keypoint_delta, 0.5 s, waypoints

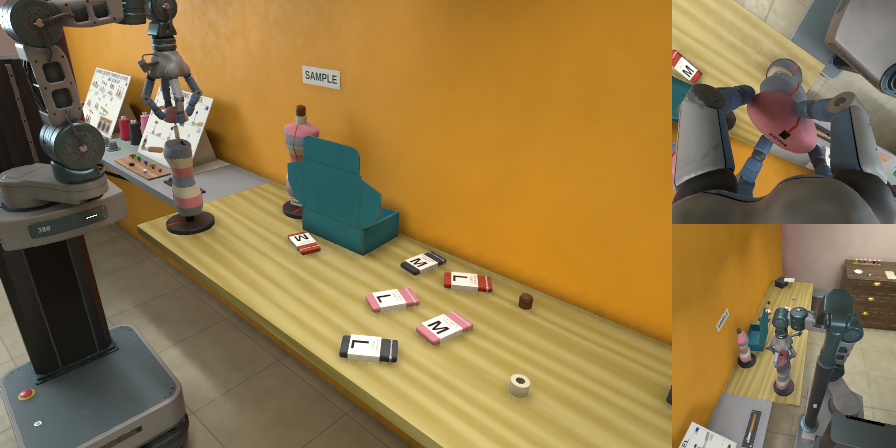R -435 303 1306, 0 100 0, -50 0 87, 108, tips 0 -62 157, 34 0 155, 0 65 158, -35 0 155. Base. Camera 634, 0 44 90, 100 1 0

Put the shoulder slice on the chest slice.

R499517493492500513507500487t500531494i475502489m499452489r529502487 B500500500
